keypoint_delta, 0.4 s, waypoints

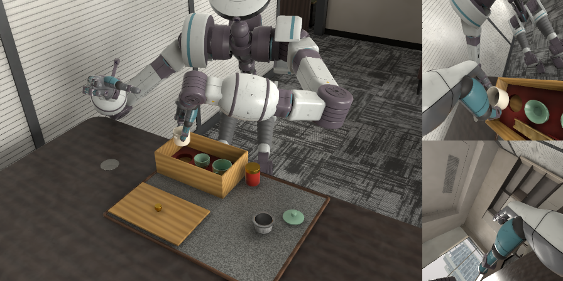R -319 611 1224, 72 -14 -68, -67 -41 -62, 119, tips 21 -14 152, 30 130 154, 6 130 155. L -136 824 1311, -26 96 -5, 21 1 -98, 36, tips 21 -19 153, 21 -95 155, 9 -55 79. Camera 1760, -2 55 83, 100 4 0

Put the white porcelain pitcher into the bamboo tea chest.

R500500500 L501560501497500514503500485t500487498i501512498m500500500
